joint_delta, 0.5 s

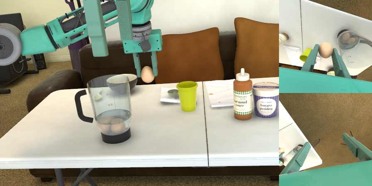R joints -34 17 81 15 120 147 154, 470 76 427, 0 0 -100, 0 -100 0, 104. L joints 31 -18 52 72 37 -128 -68, 373 505 223, -2 16 -99, -99 -16 -1, 40. Torso joints 496. Base. Camera 698 -428 530, -34 88 -34, 94 32 -11

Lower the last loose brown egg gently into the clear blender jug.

R500500500501500499501500 L605312496740474529214498 B500500500
